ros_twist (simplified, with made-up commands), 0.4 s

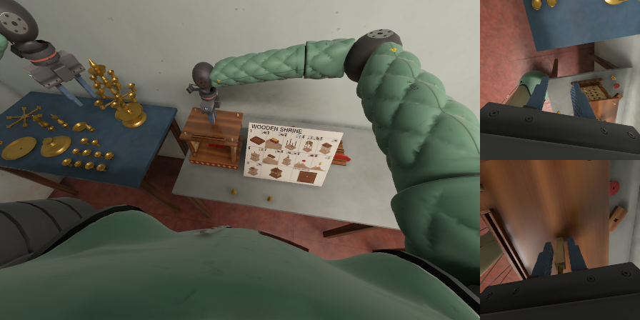R 665 233 1036, 0 -1 -100, 100 0 0, 26. L 499 606 1232, 0 0 -100, 93 -38 0, 40. Base. Head 9 59. Camera 129 20 1588, 51 8 -86, 16 -99 0

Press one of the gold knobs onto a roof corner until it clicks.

right_twist: {linear: {x: 0.000, y: 0.000, z: 0.066}, angular: {x: 0.00, y: 0.00, z: 0.00}}
right_gripper: {position: 0.026}
left_twist: {linear: {x: 0.000, y: 0.000, z: 0.000}, angular: {x: 0.00, y: 0.00, z: 0.00}}
left_gripper: {position: 0.040}
cmd_vel: {linear: {x: 0.000, y: 0.000}, angular: {z: 0.000}}
head: {pan: 0.00, tilt: 0.00}
